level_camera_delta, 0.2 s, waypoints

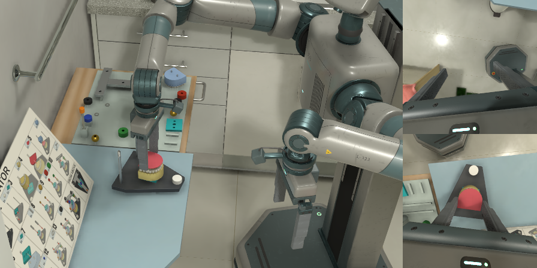R -113 1234 1329, 0 100 0, -31 0 -95, 65. L 224 1066 953, 0 100 0, -19 0 98, 128. Base. Camera 1319, 2 65 76, 100 -3 0

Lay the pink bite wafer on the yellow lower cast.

R500506501500500500490 L500500500500500500500 B500500500
